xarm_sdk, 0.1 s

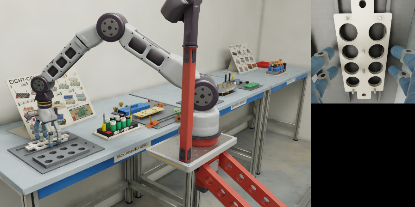R 788 384 892, 1 0 -100, 100 1 1, 90, tips 19 -53 147, 18 53 147, -18 53 147, -18 -53 147. Base. Camera -374 989 1430, 64 -72 -29, -74 -67 1
arm.set_servo_cartesian([788.1, 384.5, 892.5, 179.5, 0.0, 90.6])
arm.set_gripper_position(607)
arm.move_thumb(18.6, -53.3, 146.8)
arm.move_index(18.4, 52.8, 146.9)
arm.move_middle(-18.4, 52.6, 146.5)
arm.move_ring(-18.4, -52.7, 146.5)
base.move(0.0, 0.0, 0.0)

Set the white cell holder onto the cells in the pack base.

arm.set_servo_cartesian([788.6, 384.3, 886.4, 179.4, 0.0, 90.6])
arm.set_gripper_position(608)
arm.move_thumb(18.5, -52.6, 146.8)
arm.move_index(18.4, 52.3, 146.9)
arm.move_middle(-18.4, 52.2, 146.4)
arm.move_ring(-18.4, -52.3, 146.5)
